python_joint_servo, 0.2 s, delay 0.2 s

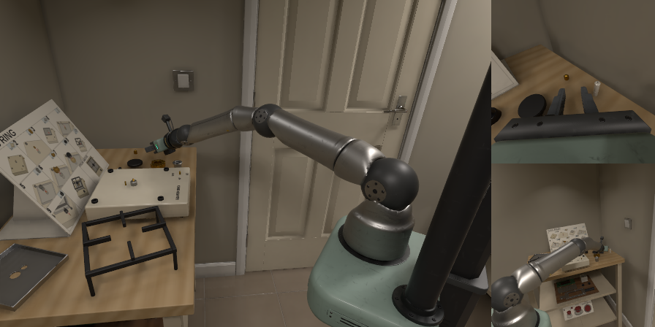R joints 23 79 30 43 106 -2 42, 932 -159 42, 88 -3 -47, -4 -100 0, 30. Torso joints 549. Base. Camera 25 686 582, 43 -78 -45, -87 -50 4
arm.servo_j([0.395, 1.387, 0.525, 0.742, 1.844, -0.040, 0.731])
arm.gripper.move(0.030)
torso.move(0.549)
base.move(0.000, 0.000, 0.000)

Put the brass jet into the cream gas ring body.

arm.servo_j([0.411, 1.370, 0.544, 0.780, 1.837, -0.039, 0.715])
arm.gripper.move(0.027)
